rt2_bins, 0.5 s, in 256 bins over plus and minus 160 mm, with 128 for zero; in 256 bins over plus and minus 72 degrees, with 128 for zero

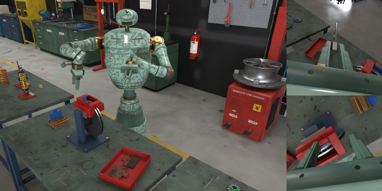R 538 -298 393, -1 -21 -98, -84 -52 12, 69. L 545 42 451, 94 -9 -32, -9 -100 0, 18. Base. Camera 1907 192 960, -91 -3 -42, -3 100 0

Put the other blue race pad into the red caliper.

0 82 51 87 117 134 106 77 128 128 128 128 128 128 254 128 128 128
